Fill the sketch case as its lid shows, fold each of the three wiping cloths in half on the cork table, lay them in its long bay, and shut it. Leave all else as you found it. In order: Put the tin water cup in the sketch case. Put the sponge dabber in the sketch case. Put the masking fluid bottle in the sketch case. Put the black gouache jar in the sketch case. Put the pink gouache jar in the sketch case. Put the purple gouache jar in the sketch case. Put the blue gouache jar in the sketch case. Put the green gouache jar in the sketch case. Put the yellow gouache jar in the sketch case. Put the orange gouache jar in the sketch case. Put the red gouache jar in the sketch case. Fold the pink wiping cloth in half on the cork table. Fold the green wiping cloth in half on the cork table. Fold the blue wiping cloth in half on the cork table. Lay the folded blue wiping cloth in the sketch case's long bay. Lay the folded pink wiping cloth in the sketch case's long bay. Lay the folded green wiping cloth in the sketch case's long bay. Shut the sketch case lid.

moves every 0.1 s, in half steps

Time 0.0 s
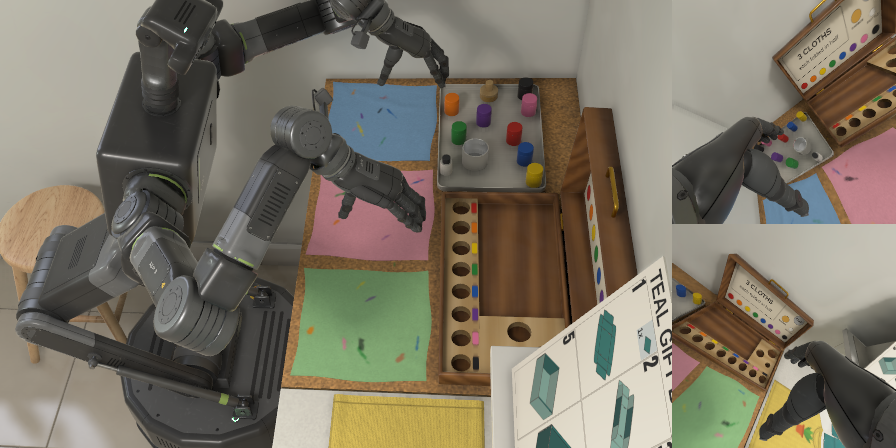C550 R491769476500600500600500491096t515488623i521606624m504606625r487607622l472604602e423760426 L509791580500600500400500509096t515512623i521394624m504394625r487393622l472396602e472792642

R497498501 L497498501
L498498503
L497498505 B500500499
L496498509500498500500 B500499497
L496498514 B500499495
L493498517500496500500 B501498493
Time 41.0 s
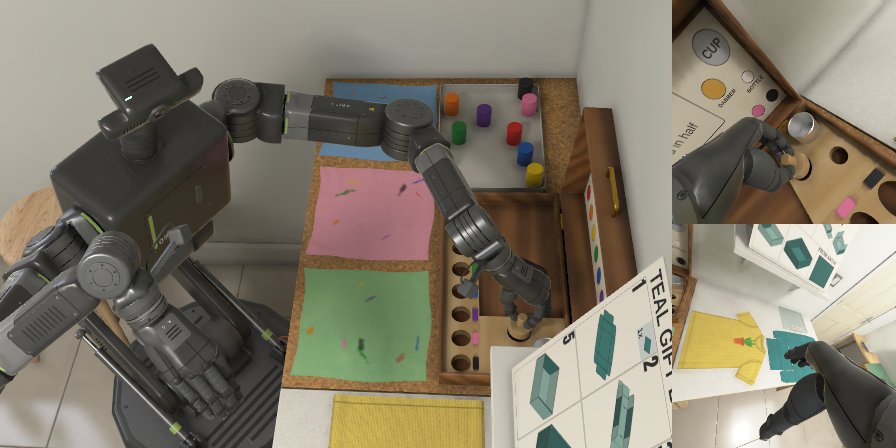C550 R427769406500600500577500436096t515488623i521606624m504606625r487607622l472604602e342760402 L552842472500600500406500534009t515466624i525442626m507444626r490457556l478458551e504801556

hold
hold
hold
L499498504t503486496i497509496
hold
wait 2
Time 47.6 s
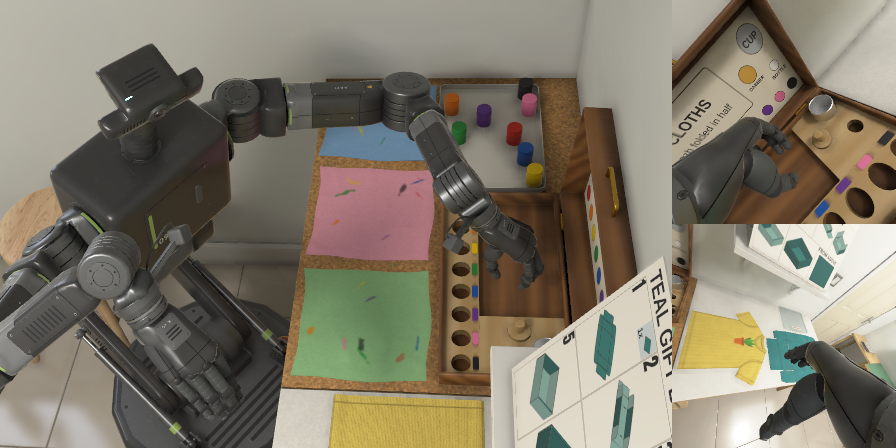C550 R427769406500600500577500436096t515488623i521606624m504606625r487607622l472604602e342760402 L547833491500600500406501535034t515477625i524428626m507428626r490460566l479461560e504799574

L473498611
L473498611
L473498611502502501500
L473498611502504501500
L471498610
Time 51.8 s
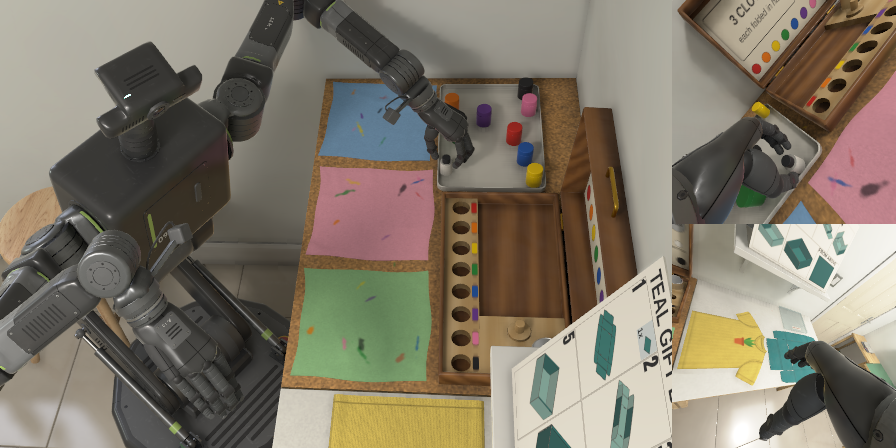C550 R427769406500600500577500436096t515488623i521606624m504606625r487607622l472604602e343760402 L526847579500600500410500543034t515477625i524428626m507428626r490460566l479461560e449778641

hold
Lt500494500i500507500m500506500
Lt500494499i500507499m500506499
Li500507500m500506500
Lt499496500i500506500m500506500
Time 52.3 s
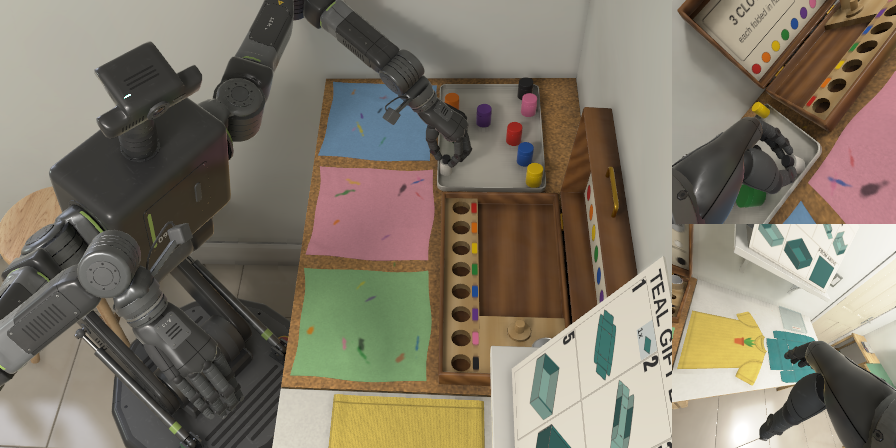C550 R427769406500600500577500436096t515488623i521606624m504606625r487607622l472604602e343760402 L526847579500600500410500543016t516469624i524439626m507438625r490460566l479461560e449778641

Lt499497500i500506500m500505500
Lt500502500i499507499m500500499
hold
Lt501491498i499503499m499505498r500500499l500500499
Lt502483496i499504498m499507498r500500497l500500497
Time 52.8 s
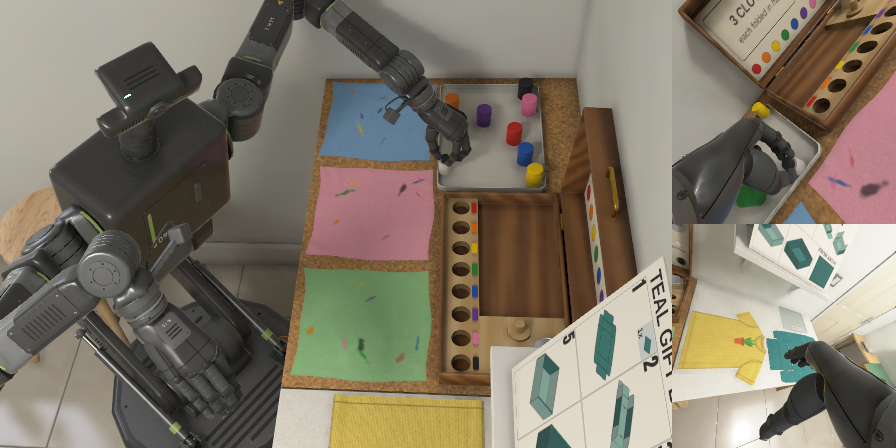C550 R427769406500600500577500436096t515488623i521606624m504606625r487607622l472604602e343760402 L526847579500600500410500543014t515471625i524445626m507440625r490460566l479461560e449778642

Lt501487497i499502499m500505499
Lt501489497i499504498m500506498r500500497
Lt501488497i498506498m500508497r500500497l501499498
Lt501487496i498507497m499509496l501499498
Lt501485495i498508497m499510496r500500497l501499498
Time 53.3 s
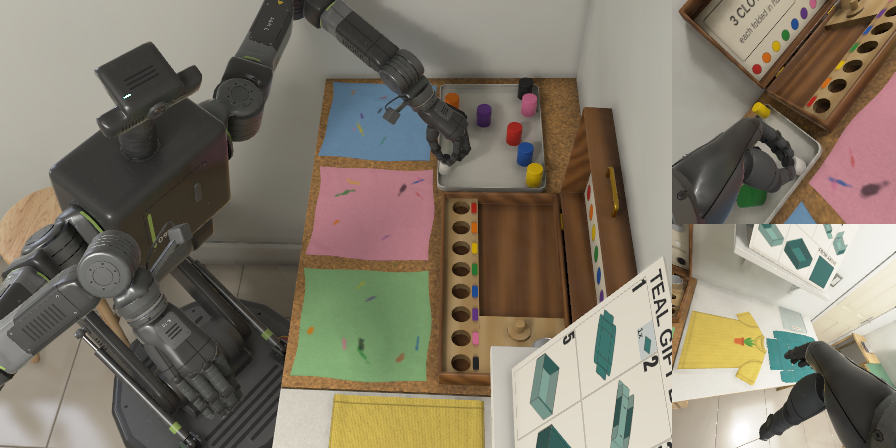C550 R427769406500600500577500436096t515488623i521606624m504606625r487607622l472604602e343760402 L526846579500600500410500543011t515468624i524443626m506440626r490460562l479460556e449778642

Lt502483495r500500497l500500498
L498498499t502482494i499508497m500511495l500500498
L498490499r500499497l500500498
L498476499t502483494l500499498
L498454499
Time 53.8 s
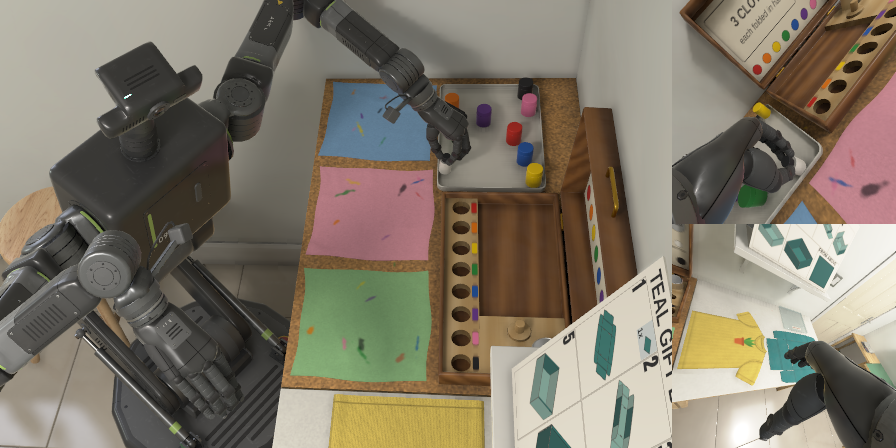C550 R427769406500600500577500436096t515488623i521606624m504606625r487607622l472604602e343760402 L526845579500600500410500543011t514467624i524444625m506439626r490459558l479459553e448778642

L498438496
L501430479i498508497r500499499l500499499e506506499
L505432456
L511454421
L515480397r499499499
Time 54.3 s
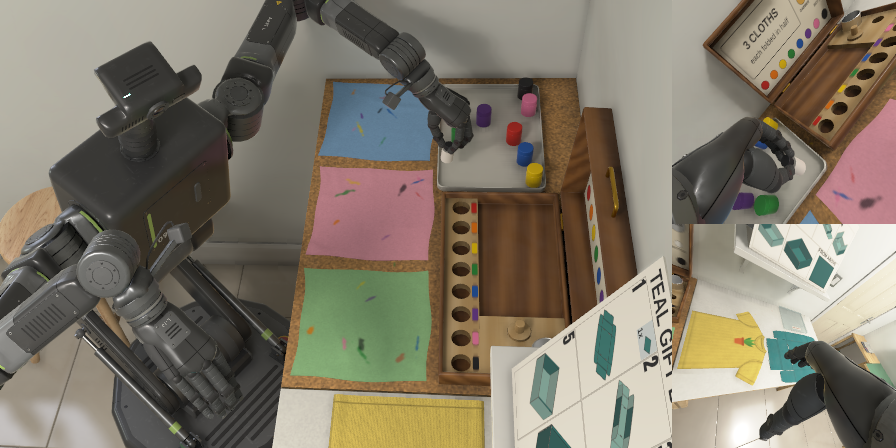C550 R427769406500600500577500436096t515488623i521606624m504606625r487607622l472604602e343760402 L527831572500600500410500543009t514466624i524444625m506441625r490458556l478458551e452779641

L516496384
L516498381
L516498381
L514498380
L515498383
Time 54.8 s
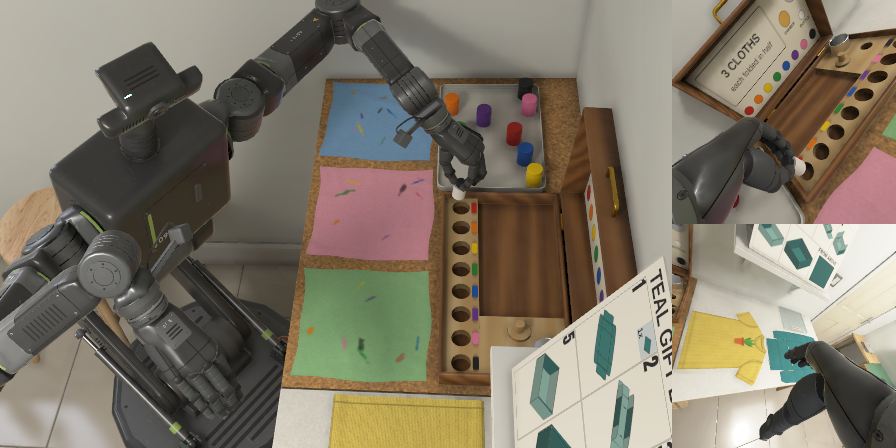C550 R427769406500600500577500436096t515488623i521606624m504606625r487607622l472604602e343760402 L531831545500600500410500543009t514466624i524444625m506441625r490458556l478458551e476787627

L513498382
L515496383
L515496383
L515496383e566526392
L513498382e558518390
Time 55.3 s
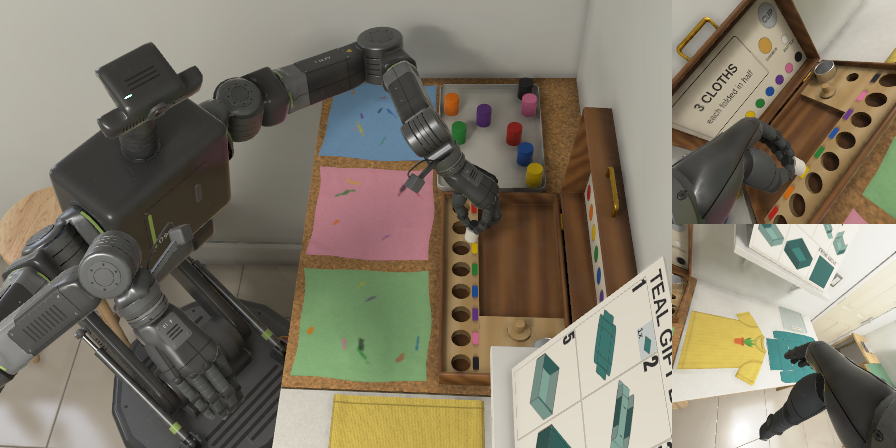C550 R427769406500600500577500436096t515488623i521606624m504606625r487607622l472604602e343760402 L535831517499600500410499543009t514466624i524444625m506441625r490458556l478458551e495797603

L513498385t503484495m499510495r500499500
L513498385
L513496385
L513498385
L513498385
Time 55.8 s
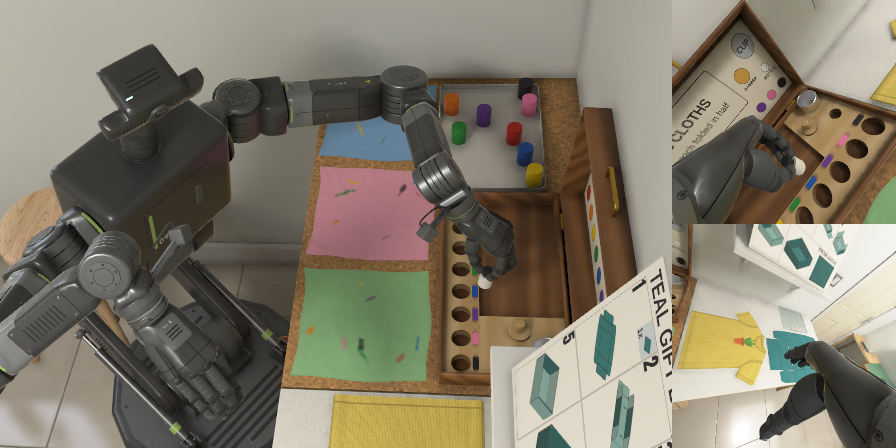C550 R427769406500600500577500436096t515488623i521606624m504606625r487607622l472604602e343760402 L538831489499600500410499543009t516467624i524444625m506442624r490457556l478458551e504799576

L513498385498498499500
L515496383e500492380
L514498387e492488385
L512512405
L508530429
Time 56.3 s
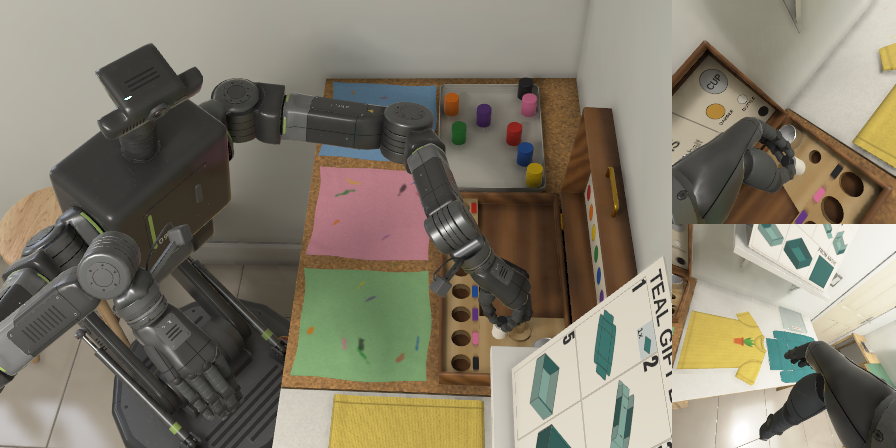C550 R427769406500600500577500436096t515488623i521606624m504606625r487607622l472604602e342760402 L541832462499600500409499542009t516467624i524444625m506442624r490457556l478458551e504798549

L506542461
L503544485t500484495
L502534501
L499522504
hold
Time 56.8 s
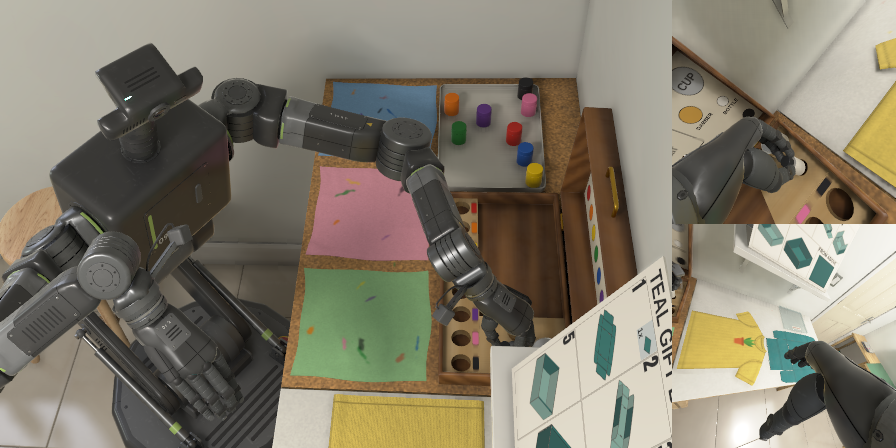C550 R427769406500600500577500436096t515488623i521606624m504606625r487607622l472604602e342760402 L542841457500600500409500542009t515467624i524444625m506442624r490457556l478458551e502802544

hold
hold
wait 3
L499498504
hold
hold
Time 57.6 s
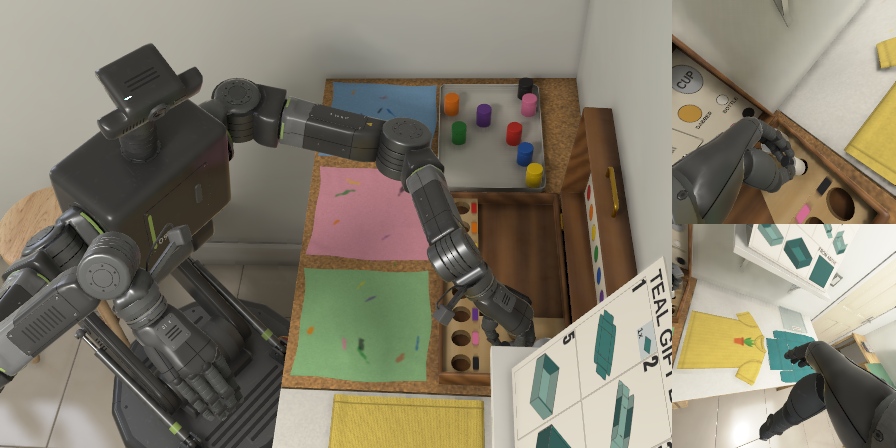C550 R427769406500600500577500436096t515488623i521606624m504606625r487607622l472604602e342760402 L542841457500600500409500542009t515467624i524444625m506442624r490457556l478458551e502803545

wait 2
L500498500
L499500497
L499502497
hold
L499504502
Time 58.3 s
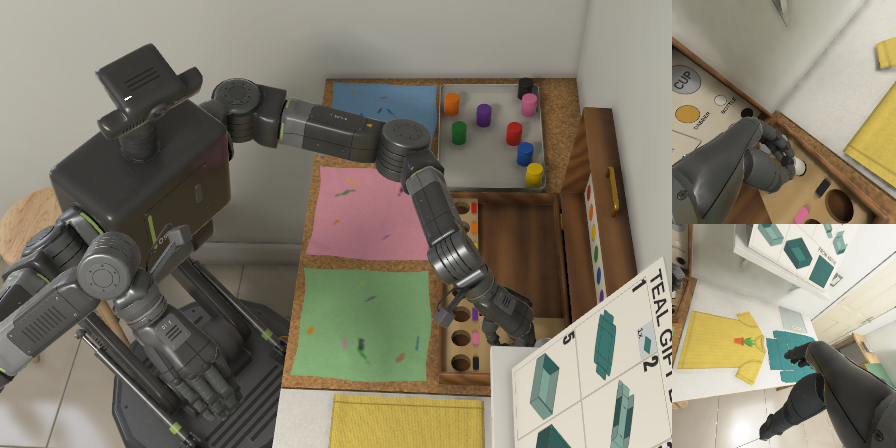C550 R427769406500600500577500436096t515488623i521606624m504606625r487607622l472604602e342760402 L542842456500600500409500542009t515467624i524444625m506442624r490457556l478458551e502803544

L498504503
L498508503
L501506503
L501508503
L499508502
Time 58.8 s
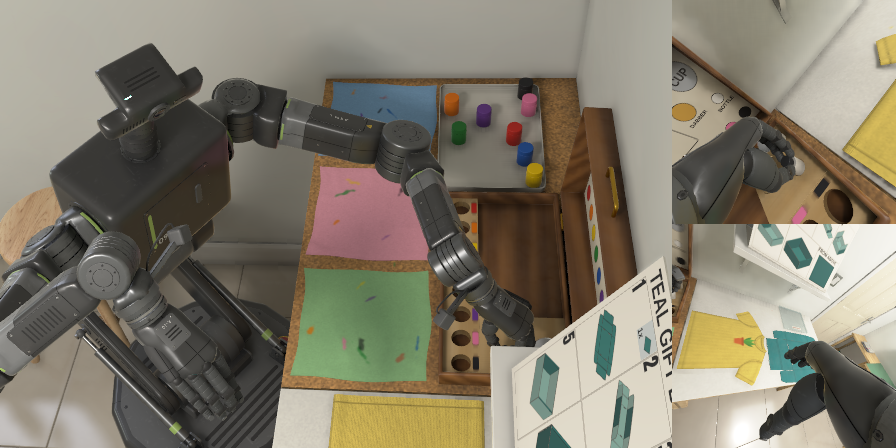C550 R427769406500600500577500436096t515488623i521606624m504606625r487607622l472604602e342760402 L542844456500600500409500542009t515467624i524444625m506442624r490457556l478458551e502804544

L499508502
L499508502
L499506502
L499508502
L499506502
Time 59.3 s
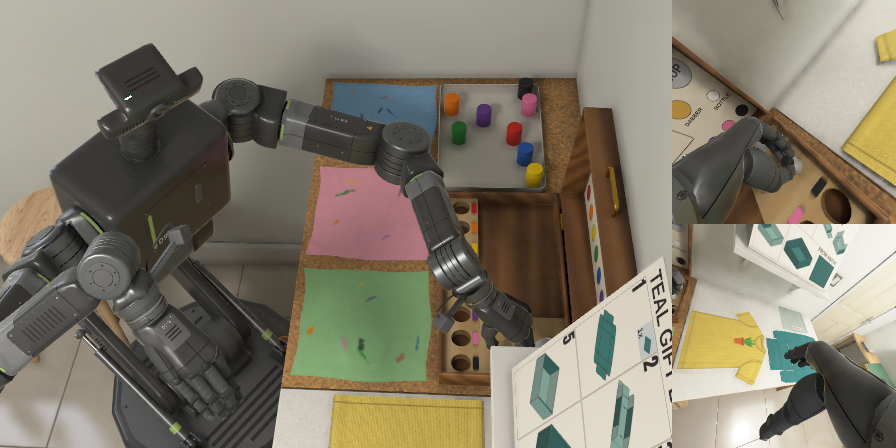C550 R427769406500600500577500436096t515488623i521606624m504606625r487607622l472604602e342760402 L542846456500600500409500542009t515467624i524444625m506442624r490457556l478458551e502805544

L499506502
L499498502t499484495
hold
hold
hold
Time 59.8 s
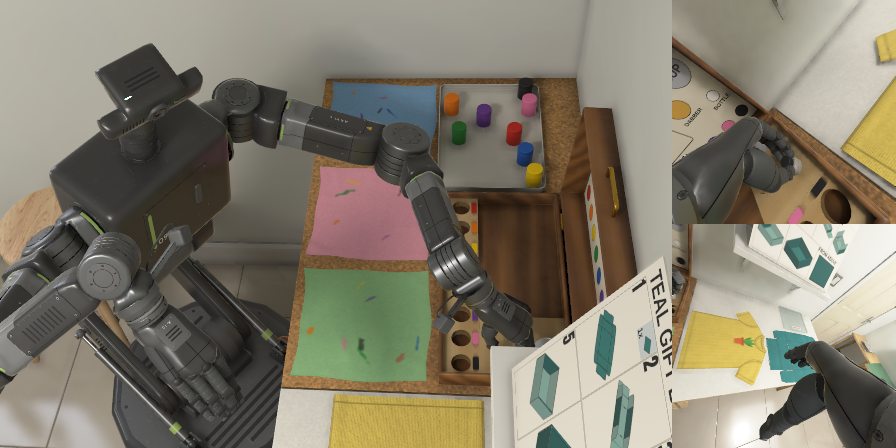C550 R427769406500600500577501436096t515488623i521606624m504606625r487607622l472604602e342760402 L542846456500600500409500542009t514467624i524445625m505442624r490457556l478458551e502805544

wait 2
Lt501487496i498505498m500507497
Lt500496499i499502499m500502499
Lt500501500i500499500m500499500
Lt500501500m500499500
Lt500502500i500498500m500498500
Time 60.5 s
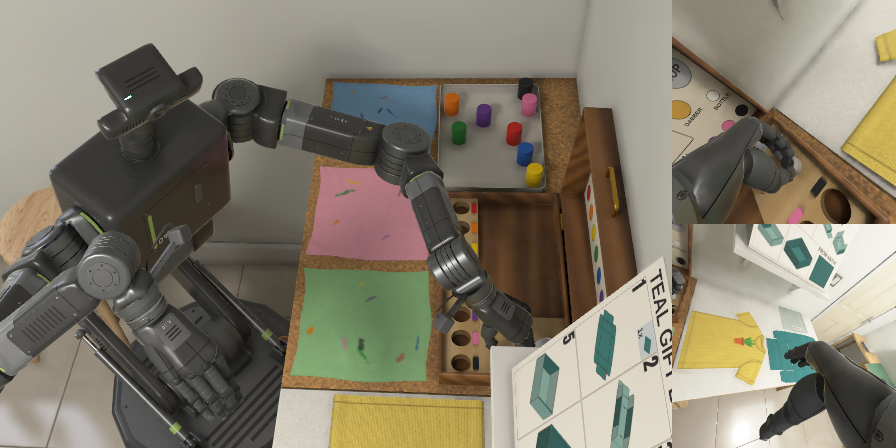C550 R427769406500600500577500436096t515488623i521606624m504606625r487607622l472604602e342760402 L542846456500600500409500542012t514469625i524443625m505441624r490457556l478458551e502805544

Lt500502500i500497500m500497500
Lt500505500i500492500m500493500r500501501l500501501
Lt501507500i500489500m500489501r500500503l500500503
Lt501505500m501489501r500501504l500501504
Lt501502500m501496501r500501503l501502506
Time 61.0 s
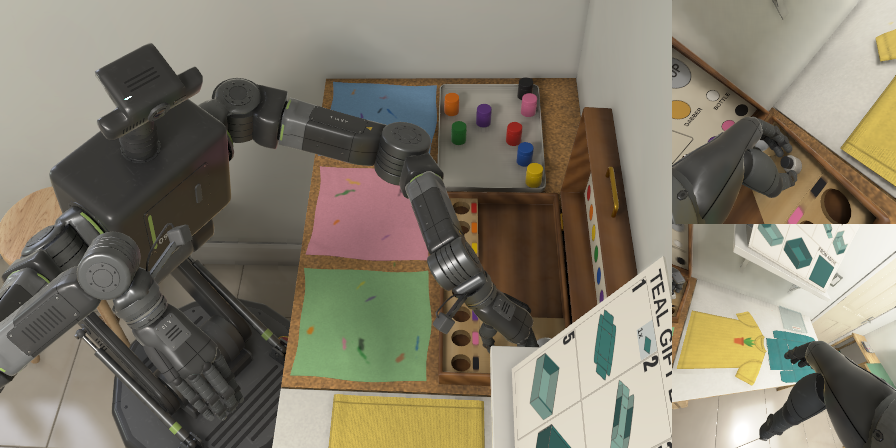C550 R427769406500600500577500436096t515488623i521606624m504606625r487607622l472604602e342760402 L542846456500600500409500542029t514476625i524433625m506430625r490457559l478458554e502805544

Lr500502506l501503504
Ll500501502
Lr500501505l500500502
Lr500500502
hold
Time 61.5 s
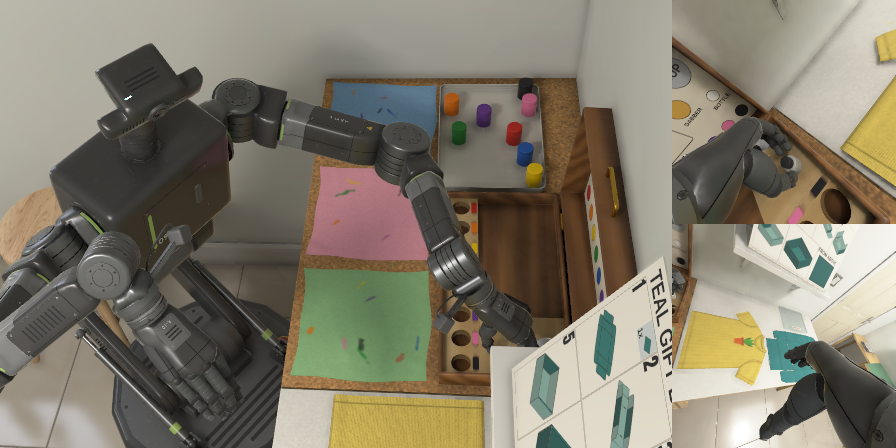C550 R427769406500600500577500436096t515488623i521606624m504606625r487607622l472604602e342760402 L542846456500600500409500542030t515476625i524431625m506430625r490460566l478460559e502805544

L499494504r500500501
L499490504l501501501
L499482502
L499478502
L499474502
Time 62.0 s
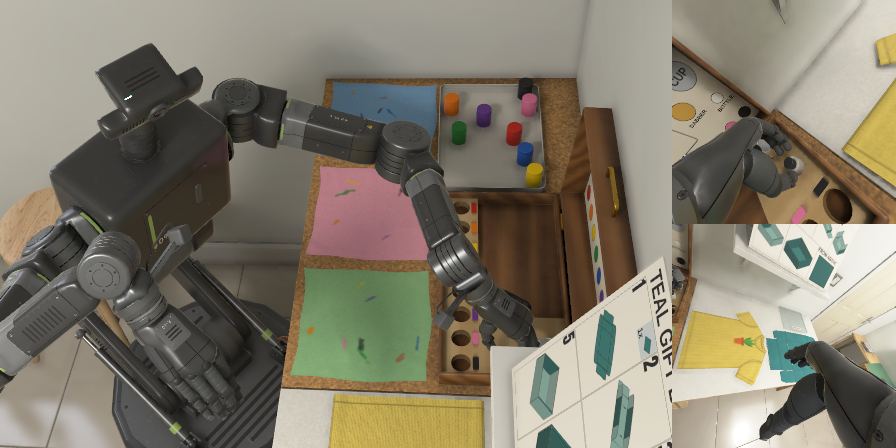C550 R427769406500600500577500436096t515488623i521606624m504606625r487607622l472604602e342760402 L542843456500600500409500542030t515476625i524431625m506430625r490460566l479461560e502804544

L499476502
L499482502
hold
hold
hold
L501486506t500505500i500494500m500495500
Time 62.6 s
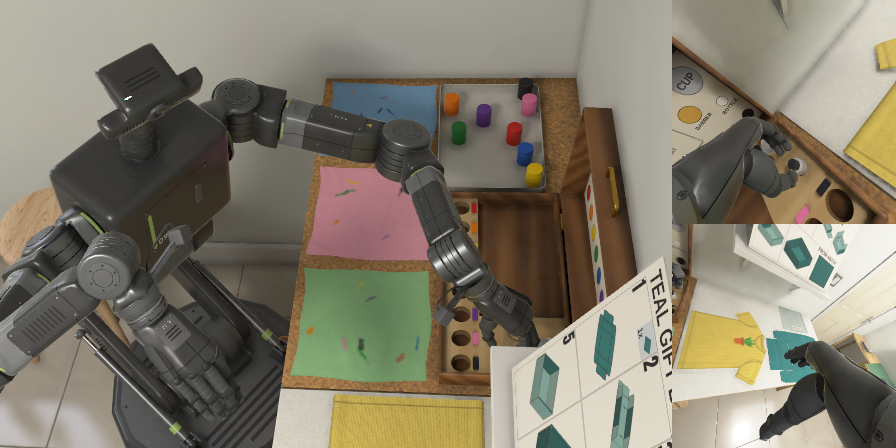C550 R427769406500600500577500436096t515488623i521606624m504606625r487607622l472604602e342760402 L542841456500600500409500542030t515476625i524431625m506430625r490460566l479461560e502803544

L502472511t500510500i500490500m500490500
L504458527500498500500
L505460547
L509470573500496500500
L514484595500494500500
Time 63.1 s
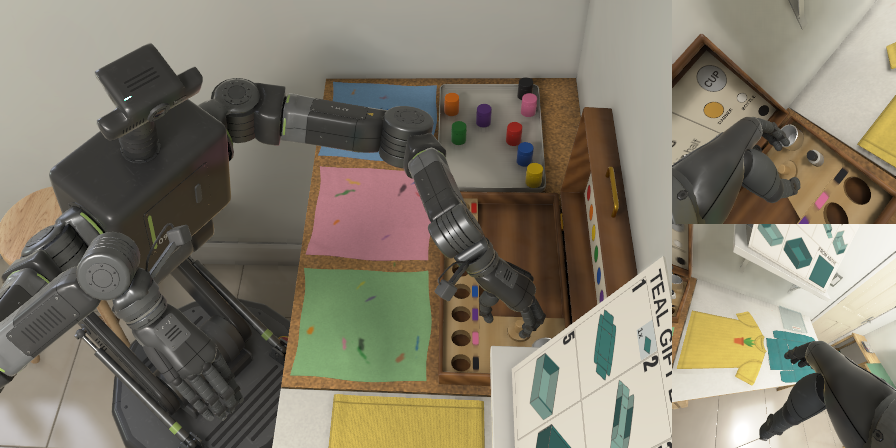C550 R427769406500600500577500436096t515488623i521606624m504606625r487607622l472604602e342760402 L544833466500600500409500540050t515485625i524421625m506420625r490460566l479461560e504801551

L516494611500492500500e509498596
L519496617500492500500
L518498619502494501500
L518498619501494503500
L518496619501494503500
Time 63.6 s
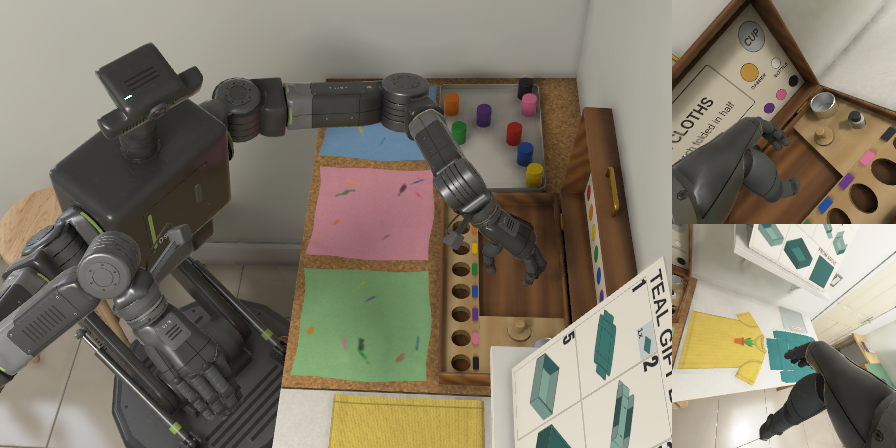C550 R427769406500600500577500436096t515488623i521606624m504606625r487607622l472604602e342760402 L549833494500600500406500535050t515485625i524421625m506420625r490460566l479461560e504801575

L518498619500492500500
L518498619500492500500
L517498616500492500500e470482593
L517496616500494500500
L517496616502494501500
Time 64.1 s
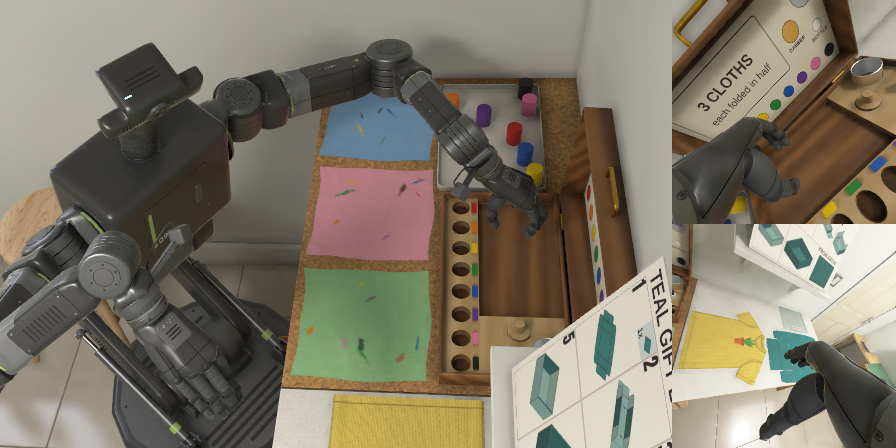C550 R427769406500600500577500436096t515488623i521606624m504606625r487607622l472604602e342760402 L553833521500600500404500530050t515485625i524421625m506420625r490460566l479461560e498798598

L516496618502492501500
L517496616500492500500
L517496616500492500500
L516498618500494500500
L517496616500494500500
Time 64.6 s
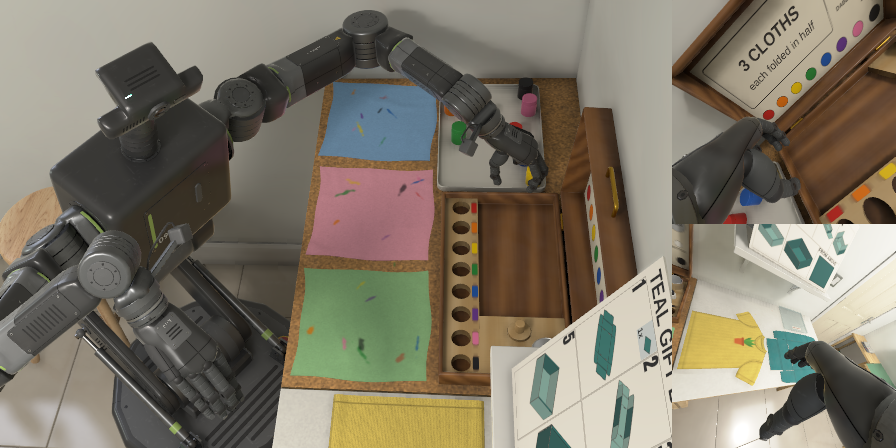C550 R427769406500600500577500436096t515488623i521606624m504606625r487607622l472604602e343760402 L558833549500600500403500524050t515485625i524421625m506420625r490460566l479461560e487793616

L517496616500492500500
L517496616500492500500
L517496616500492500500
L516496618501492498500
L516496618501492498500
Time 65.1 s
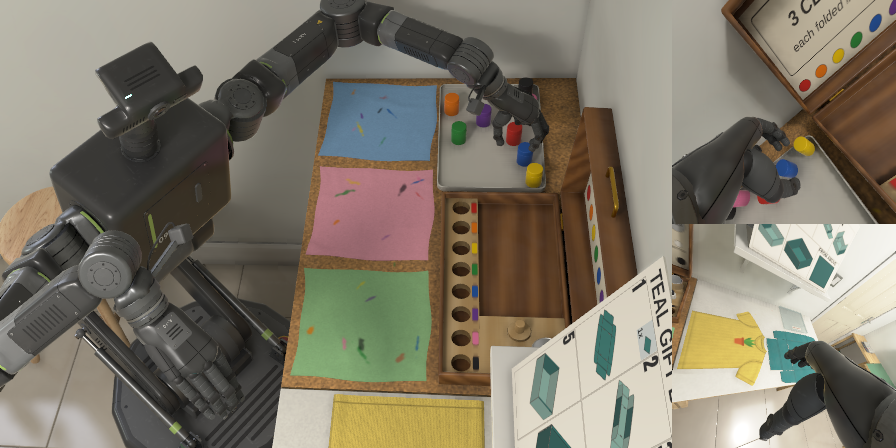C550 R427769406500600500577500436096t515488623i521606624m504606625r487607622l472604602e343760402 L562833577500600500402500517050t515485625i524421625m506420625r490460566l479461560e476787627

L516496618500494500500
L517496616500494500500
L517496616500492500500e475494517
L515496615501492498500
L518496615500492500500
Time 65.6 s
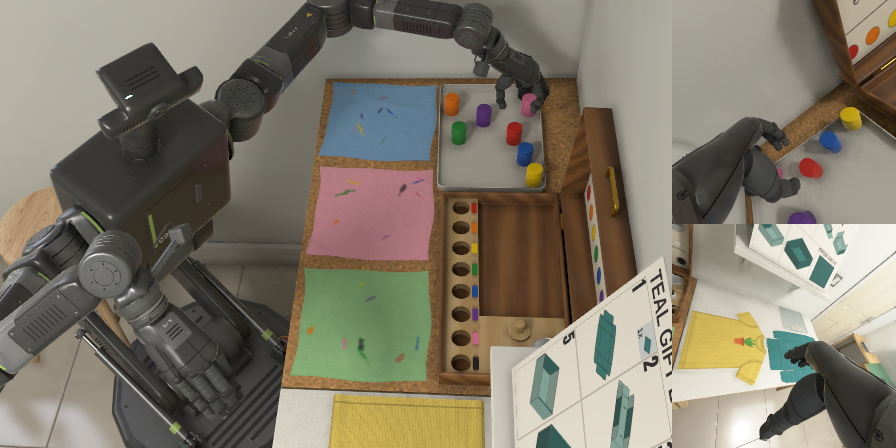C550 R427769406500600500577500436096t515488623i521606624m504606625r487607622l472604602e343760402 L567832605500600500401500512050t515485625i524421625m506420625r490460566l479461560e469784632

L520496616500492500500
L528498611500494500500
L531500609501494498500
L535508597
L531518580501496498500
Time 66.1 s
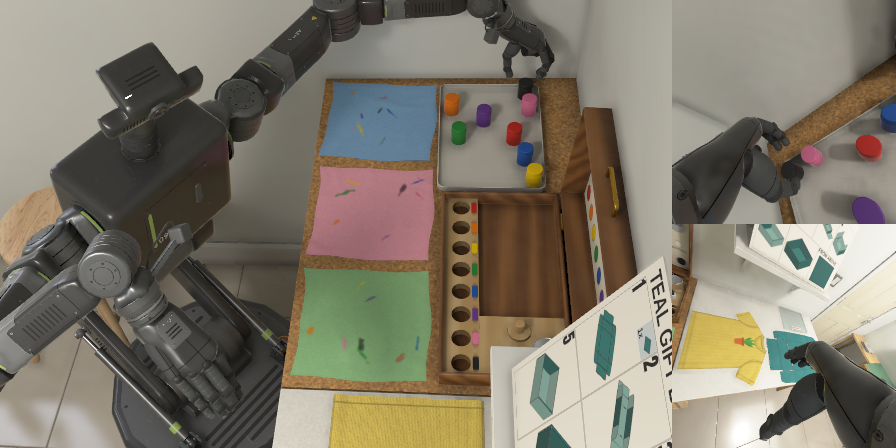C550 R427769406500600500577500436096t515488623i521606624m504606625r487607622l472604602e343760402 L574834630500600499400500507050t515485625i524421625m506420625r490460566l479461560e472785630

L522530555503496499500
L511536531
L503530514
L499520504
hold
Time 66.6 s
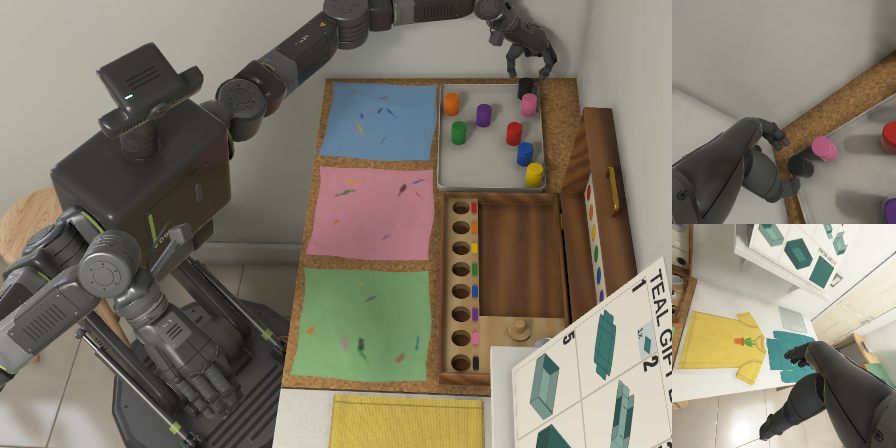C550 R427769406500600500577500436096t515488623i521606624m504606625r487607622l472604602e343760402 L577841636500600500400500506050t515485625i524421625m506420625r490460566l479461560e476788627

hold
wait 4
L498496496
hold
hold
hold
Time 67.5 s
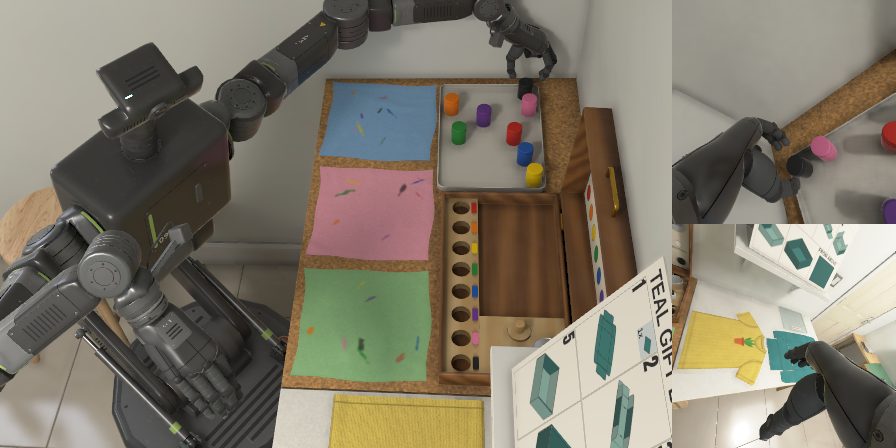C550 R427769406500600500577500436096t515488623i521606624m504606625r487607622l472604602e343760402 L577841636500600501400500506050t515485625i524421625m506420625r490460566l479461560e476788627

L496502499498500499500
L496508499
L496516499
L497518498
L497520498
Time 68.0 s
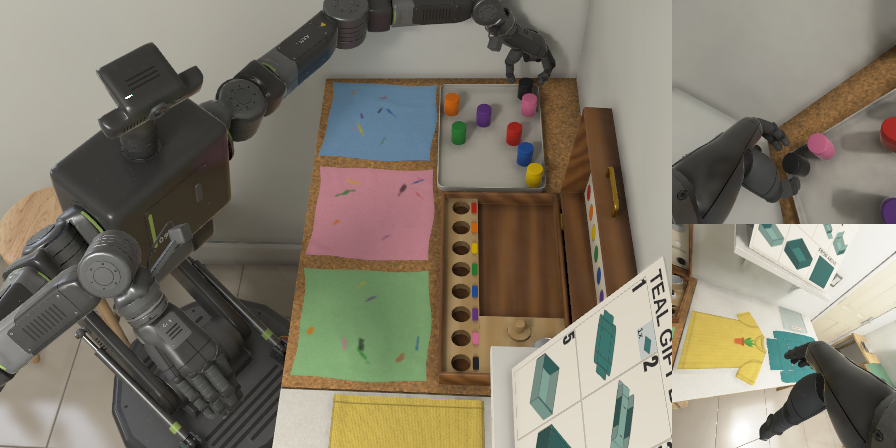C550 R427769406500600500577500436096t515488623i521606624m504606625r487607622l472604602e343760402 L576844636500600500400500506050t515485625i524421625m506420625r490460566l479461560e476788627

L496520499
L498516499
L498510499
L498504499
hold
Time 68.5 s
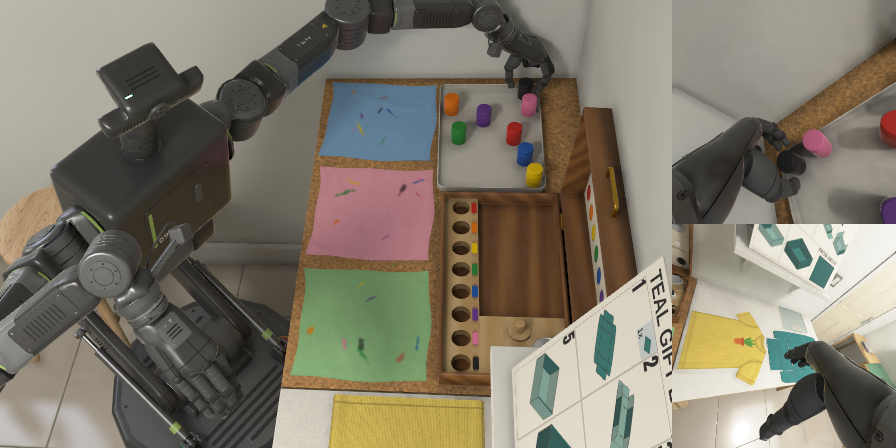C550 R427769406500600500577500436096t515488623i521606624m504606625r487607622l472604602e343760402 L576848636500600500400500506050t515485625i524421625m506420625r490460566l479461560e476788627

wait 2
Lt500493500i500505500m500505500
hold
Li500505500m500505500
Lt500495500i500505500m500505500
Lt500496500i500505500m500505500
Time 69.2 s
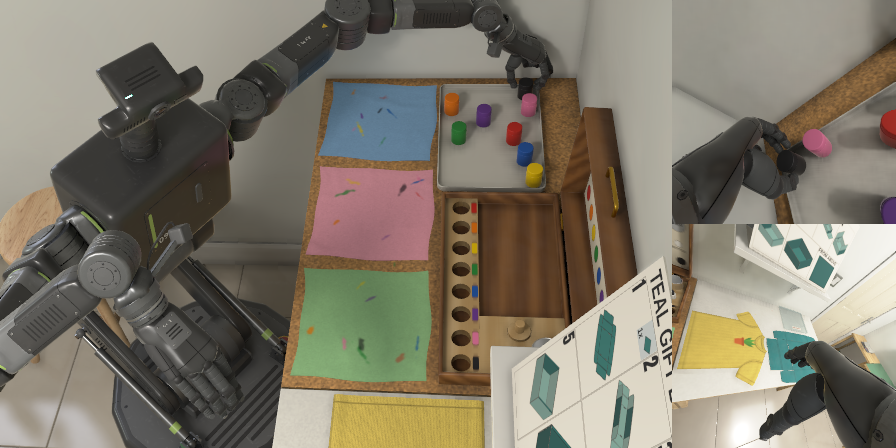C550 R427769406500600500577500436096t515488623i521606624m504606625r487607622l472604602e343760402 L576848636500600500400500506037t515478625i524427625m506426625r490460566l479461560e476788627

L498496499t500496500i500505500m500505500
Lt500495500i500505500m500505500
Lt500495500i500505500m500505500
Lt500499500i499500500m500501500
Lt501491497i499504499m500504498r500500499l500499499
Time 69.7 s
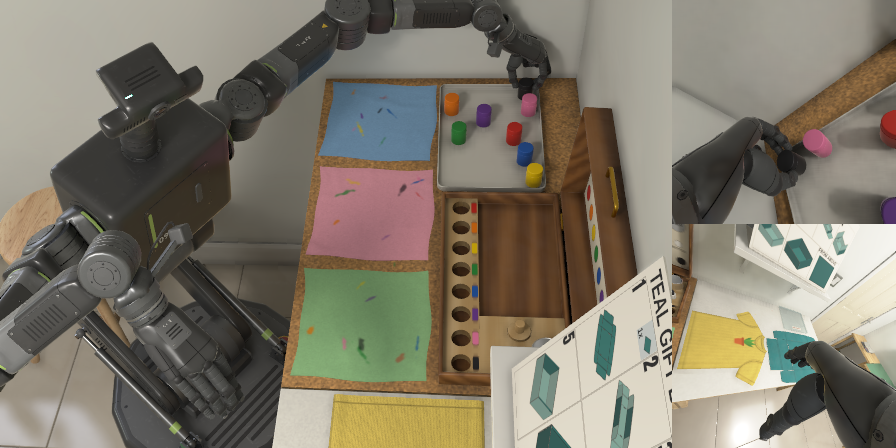C550 R427769406500600500577500436096t515488623i521606624m504606625r487607622l472604602e343760402 L576848636500600500400500506028t515475625i524432626m506432626r490460566l479461560e476788627

Lt502482495i499507498m500507497r500500497l501500497
Lt502476492i499511497m499511496
Lt502478493r500500497l501500497
Lt502478493i498512497m499512496r500500497l501500497
Lr500500497
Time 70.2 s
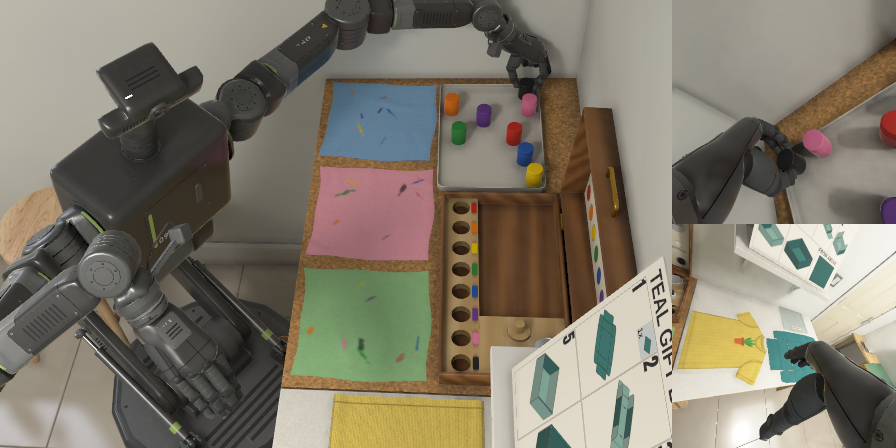C550 R427769406500600500577500436096t515488623i521606624m504606625r487607622l472604602e343760402 L576848636500600500400500506025t515472624i524432625m506433625r490460563l479461556e476788627

Lm500511496r500500497l500500498
Lr500500497l500500498
L498496499
L498486499r500499497l500499498
L497472501
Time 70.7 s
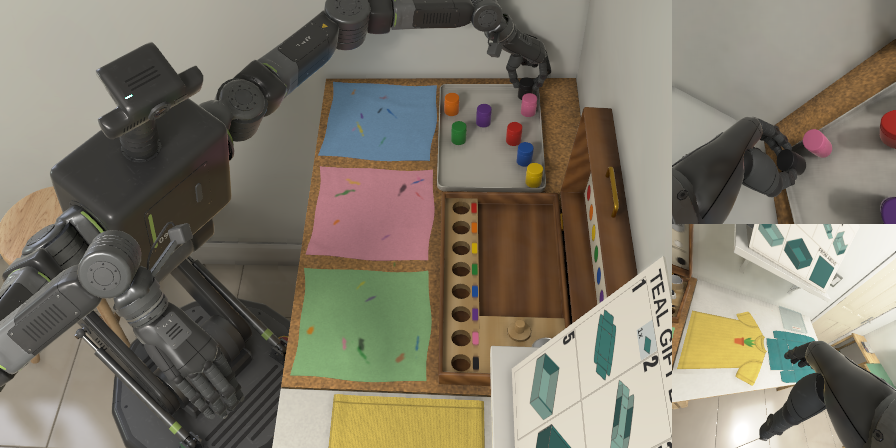C550 R427769406500600500577500436096t515488623i521606624m504606625r487607622l472604602e343760402 L576847636500600500400500506025t515473624i524433625m506433625r490460559l479461553e476788627

L497452501
L497438498
L494424484t501478493r500499499l500499499
L488422468
L478440435500504500500
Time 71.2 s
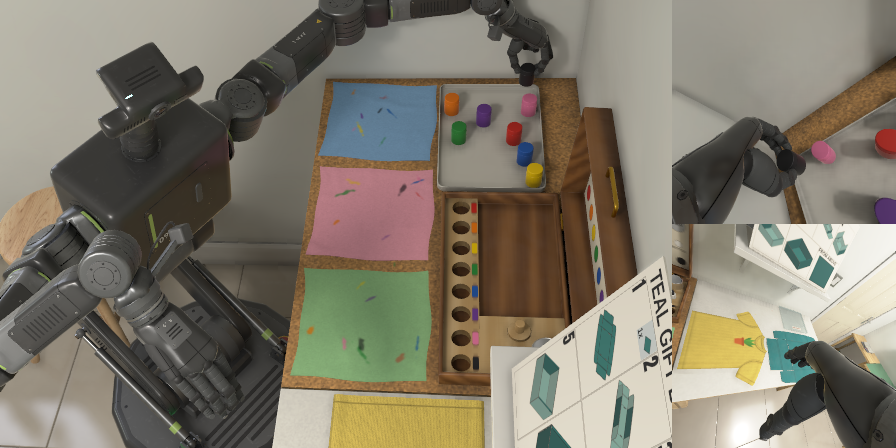C550 R427769406500600500577500436096t515488623i521606624m504606625r487607622l472604602e343760402 L576834633500600500400500506025t515473624i524433625m506433625r490459557l478459551e474786629

L472468408500506500500r499499499l500499499
L467490390499508502500e475492517
L465496386499508502500
L466496384499508502500
L465498386500508500500
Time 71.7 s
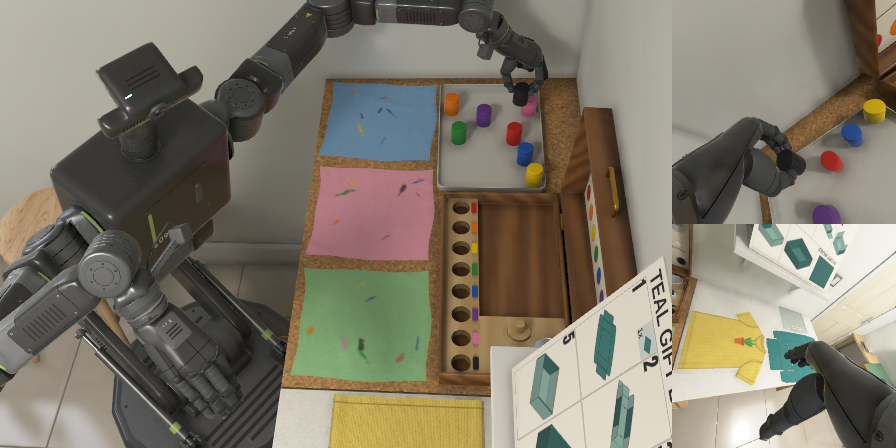C550 R427769406500600500577500436096t515488623i521606624m504606625r487607622l472604602e343760402 L568830609500600500401500511025t514473624i524433625m506433625r490458556l478458550e469784632

L466496384500510500500
L465496386500510500500
L466496384497510501500
L465498386499508502500
L465498386500508500500
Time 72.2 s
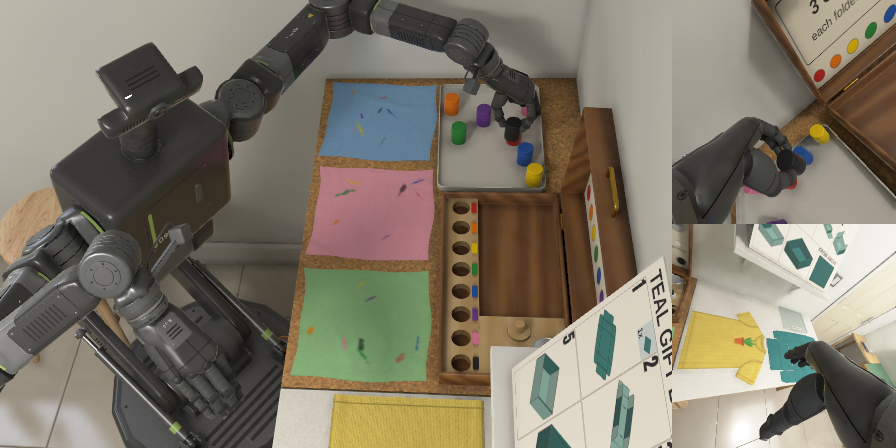C550 R427769406500600500577500436096t515488623i521606624m504606625r487607622l472604602e343760402 L561830583500600500402500518025t514473624i524433625m506433625r490458556l478458550e471784631

L466498384500510500500
L466496384498510499500
L466496384499510502500
L465496386500508500500
L466498387500508500500
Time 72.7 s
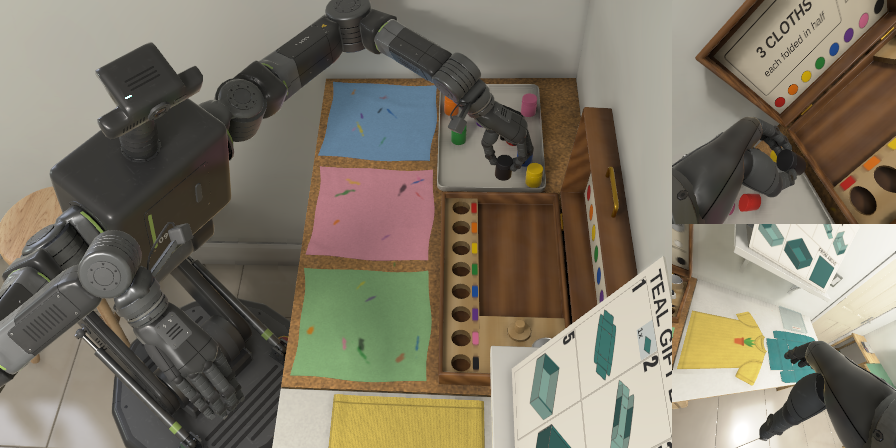C550 R427769406500600500577500436096t515488623i521606624m504606625r487607622l472604602e343760402 L553830556500600500403500526025t514473624i524433625m506433625r490458556l478458550e480789624

L466498387500508500500e550522449
L465498386500510500500e551522440
L465496386500510500500
L463498385500510500500
L465498386500508500500
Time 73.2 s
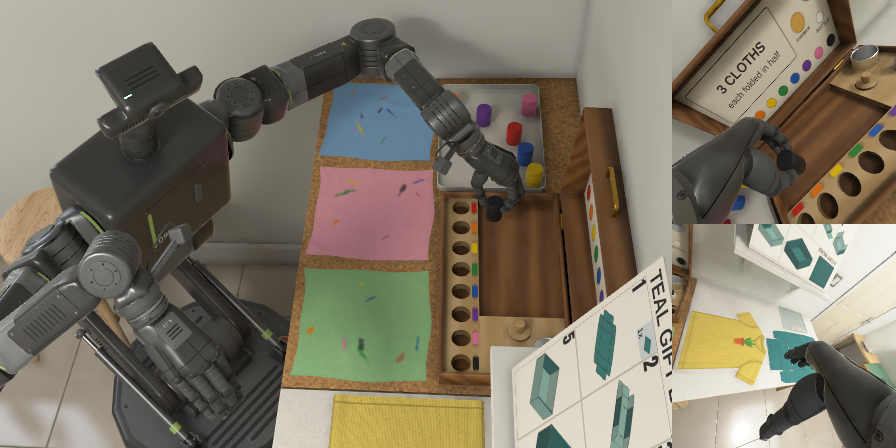C550 R427769406500600500577500436096t515488623i521606624m504606625r487607622l472604602e343760402 L545830529499600500405500533025t514473624i524433625m506433625r490458556l478458550e492795609

L466496387498508499500
L466496387498508499500
L466496387500510500500e539512408
L465498389500510500500e534508400
L465498389500508500500e529506402
